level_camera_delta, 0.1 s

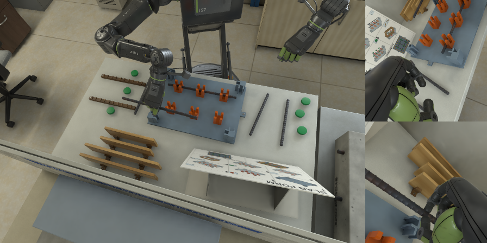R -177 799 458, -13 99 4, -32 0 -95, 0, tips 17 35 106, 19 56 108, 6 45 63, -10 41 57, -22 42 51. L 350 723 618, 0 100 0, 83 0 55, 12, tips 17 -28 107, 18 -66 108, 7 -43 74, -10 -40 66, -22 -39 60. Base. Camera 916, -8 89 44, 100 9 0

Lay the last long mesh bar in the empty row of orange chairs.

R551498512500499499499t503519489i504481485m500500500r500502499l501499500 L500500500500500500501t500500500i500500500m500500499r500500500l500500500 B500500500
